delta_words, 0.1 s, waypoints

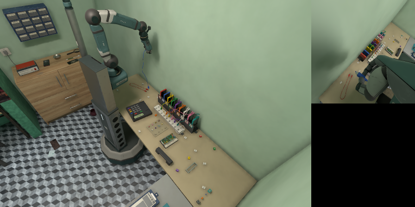R -70 729 1330, -25 80 54, 58 57 -58, 0, tips 20 37 106, 18 58 107, 6 45 63. Base. Camera 1249, 1 73 69, 100 -1 0

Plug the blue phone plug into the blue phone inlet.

R right 39 down 7 near 41 tipaway 1 cw 14t502523484i505479485m500500499 B500500500
